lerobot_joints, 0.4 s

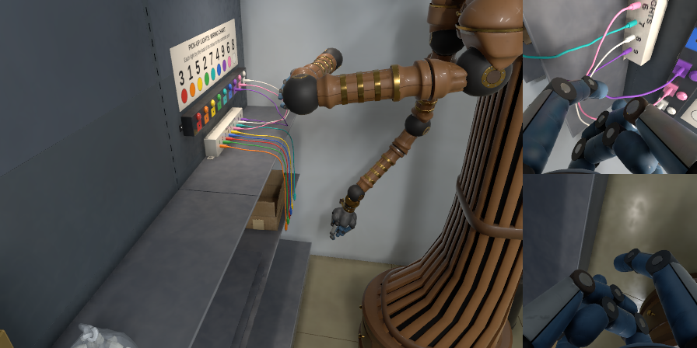R joints 90 28 -135 63 11 -31 -108, 442 -324 381, 30 -2 -95, -82 50 -27, 0, tips 0 28 136, 20 1 179, 0 -25 92, -20 0 178. L joints 12 83 -92 113 34 -82 -35, 680 -207 1135, 70 -29 -65, 62 70 35, 0, tips 0 -29 135, 18 0 179, 0 26 89, -17 0 179. Torso joints 398. Base. Camera 379 1309 1641, 23 -85 -48, -97 -23 -5
{"right_j1.pos": 89.8, "right_j2.pos": 28.5, "right_j3.pos": -135.0, "right_j4.pos": 62.7, "right_j5.pos": 10.6, "right_j6.pos": -31.4, "right_j7.pos": -107.8, "right_grip.pos": 0, "right_thumb_x.pos": 0.0, "right_thumb_y.pos": 27.7, "right_thumb_z.pos": 136.3, "right_index_x.pos": 20.0, "right_index_y.pos": 0.5, "right_index_z.pos": 178.7, "right_middle_x.pos": 0.0, "right_middle_y.pos": -24.6, "right_middle_z.pos": 91.5, "right_ring_x.pos": -19.9, "right_ring_y.pos": 0.2, "right_ring_z.pos": 178.5, "left_j1.pos": 11.6, "left_j2.pos": 83.2, "left_j3.pos": -92.0, "left_j4.pos": 113.4, "left_j5.pos": 34.1, "left_j6.pos": -82.3, "left_j7.pos": -35.1, "left_grip.pos": 0, "left_thumb_x.pos": 0.0, "left_thumb_y.pos": -28.6, "left_thumb_z.pos": 135.5, "left_index_x.pos": 17.5, "left_index_y.pos": 0.3, "left_index_z.pos": 178.5, "left_middle_x.pos": 0.4, "left_middle_y.pos": 26.3, "left_middle_z.pos": 89.0, "left_ring_x.pos": -17.3, "left_ring_y.pos": 0.1, "left_ring_z.pos": 178.5, "t1.pos": 397.6, "forward.pos": 0.0, "left.pos": 0.0, "turn_left.pos": 0.0}

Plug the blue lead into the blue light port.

{"right_j1.pos": 89.8, "right_j2.pos": 28.5, "right_j3.pos": -135.0, "right_j4.pos": 62.7, "right_j5.pos": 10.7, "right_j6.pos": -31.4, "right_j7.pos": -107.8, "right_grip.pos": 0, "right_thumb_x.pos": 0.0, "right_thumb_y.pos": 34.6, "right_thumb_z.pos": 122.1, "right_index_x.pos": 20.0, "right_index_y.pos": 0.5, "right_index_z.pos": 178.6, "right_middle_x.pos": 0.0, "right_middle_y.pos": -23.0, "right_middle_z.pos": 104.8, "right_ring_x.pos": -20.0, "right_ring_y.pos": 0.1, "right_ring_z.pos": 178.5, "left_j1.pos": 12.0, "left_j2.pos": 75.5, "left_j3.pos": -94.4, "left_j4.pos": 119.9, "left_j5.pos": 22.2, "left_j6.pos": -93.3, "left_j7.pos": -16.9, "left_grip.pos": 0, "left_thumb_x.pos": 0.0, "left_thumb_y.pos": -34.8, "left_thumb_z.pos": 121.8, "left_index_x.pos": 17.4, "left_index_y.pos": 0.3, "left_index_z.pos": 178.5, "left_middle_x.pos": 0.4, "left_middle_y.pos": 25.4, "left_middle_z.pos": 102.3, "left_ring_x.pos": -17.2, "left_ring_y.pos": 0.1, "left_ring_z.pos": 178.5, "t1.pos": 397.6, "forward.pos": 0.0, "left.pos": 0.0, "turn_left.pos": 0.0}
